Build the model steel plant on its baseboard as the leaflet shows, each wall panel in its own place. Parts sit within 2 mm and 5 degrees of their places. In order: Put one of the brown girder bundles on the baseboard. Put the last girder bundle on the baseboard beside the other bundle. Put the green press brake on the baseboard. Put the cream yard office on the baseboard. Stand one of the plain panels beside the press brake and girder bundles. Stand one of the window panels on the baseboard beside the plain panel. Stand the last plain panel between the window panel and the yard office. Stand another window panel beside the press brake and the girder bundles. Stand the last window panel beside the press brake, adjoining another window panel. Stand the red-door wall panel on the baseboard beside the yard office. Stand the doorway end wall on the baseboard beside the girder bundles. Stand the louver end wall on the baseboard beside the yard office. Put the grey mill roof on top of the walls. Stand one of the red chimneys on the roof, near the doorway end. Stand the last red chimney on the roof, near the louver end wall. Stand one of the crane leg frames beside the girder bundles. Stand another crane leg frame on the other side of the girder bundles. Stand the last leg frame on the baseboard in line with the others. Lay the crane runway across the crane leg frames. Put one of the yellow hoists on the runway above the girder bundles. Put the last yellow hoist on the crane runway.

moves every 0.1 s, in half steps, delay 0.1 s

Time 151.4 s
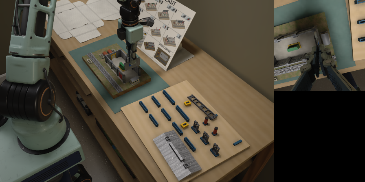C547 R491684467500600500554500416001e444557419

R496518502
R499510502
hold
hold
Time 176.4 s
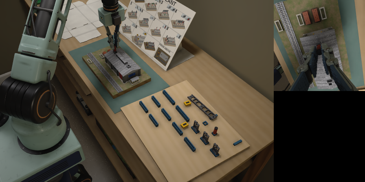C547 R471685498499600500584501554011e453567427

hold
hold
R500502500498500499510
R500500500498500499507
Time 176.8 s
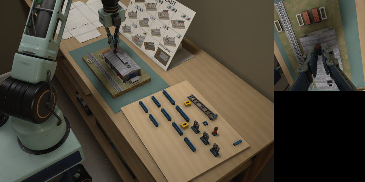C547 R471686498499600500584501554011e453567427

R500500500
hold
R500498500
R500480500
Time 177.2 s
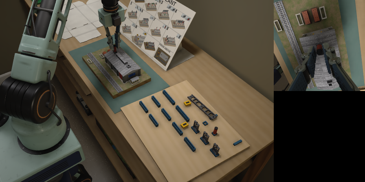C547 R471686497500600499584501554018e453567427

R504460498502500501503
R513452485
R530458468500500500500
R548478452
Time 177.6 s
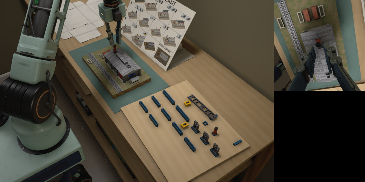C547 R473678495499600500584500554021e453563424

R565496434
R574506423
R574508423500502500500
R574510423e523486467
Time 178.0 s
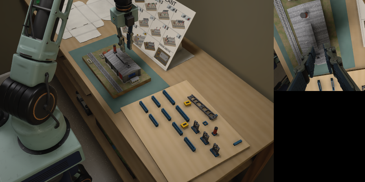C547 R487677481499600500584500554021e458558415

R575512421498502499500
R574510423
R574510423498502499500
R575510421
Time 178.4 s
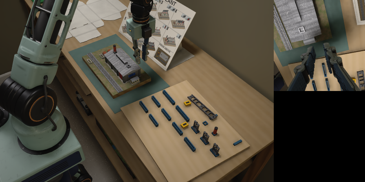C547 R503679464499600500585500553021e464555408

R574512423500502500500
R574512423500502500500
R575512421498502499500
R575510421498502499500
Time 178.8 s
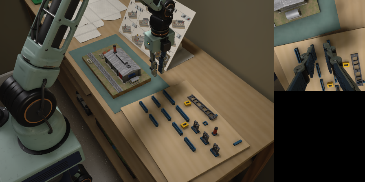C547 R519682447499600500586501552021e472555401

R574510423
R574510423500502500500
R574510423
R574510423498502499500
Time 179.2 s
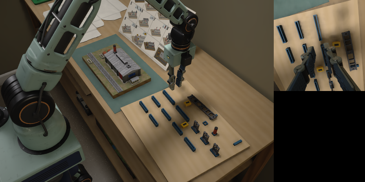C547 R536684430499600500586501550021e480557393

R572512422498504499500
R574512423e537520475
R574512423
R574510423
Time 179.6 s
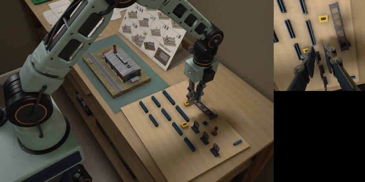C547 R552687413499600500587501549021e489561387

R571510423500502500500
R564510433
R552512445
R533520466499500497500
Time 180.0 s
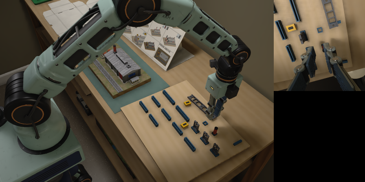C547 R567689397498600500588502548021e498567379

R516528484
R505522496
R503510499
R500504500
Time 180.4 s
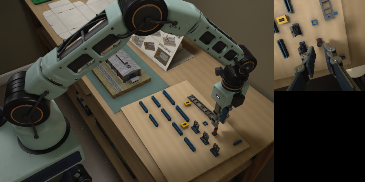C547 R570693394499600500588501548021e502572377

hold
hold
hold
R499512502
R497526501
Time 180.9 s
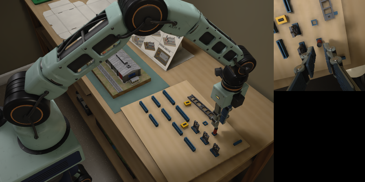C547 R570694394499600500588501548021e502572377

R497538501
R500538500501502498500
R500536500
R500528500
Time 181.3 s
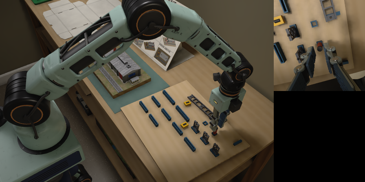C547 R569701394499600500588501548021e504575378

R500516500
hold
hold
R500500500500500500479
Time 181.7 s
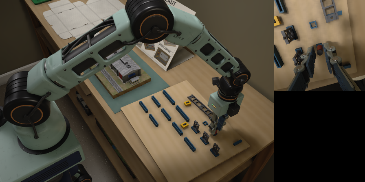C547 R570705394500600500588500547021e505578378

R500500500
hold
hold
R500496500
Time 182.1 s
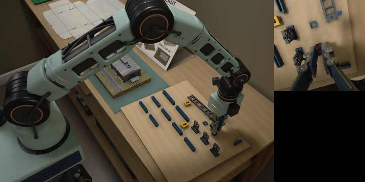C547 R569705394499600500588501547011e505578378

R500484500
R500468500
R500448500
R500434500
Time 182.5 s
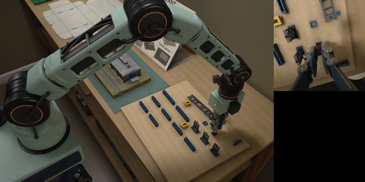C547 R570701394500600500588500547011e504575378

R500438500
R500454500
R500476500
hold
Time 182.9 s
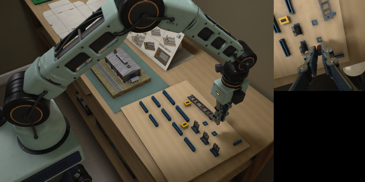C547 R570689394500600500588500547011e500569376

hold
hold
R495488504e491492508
R487478511
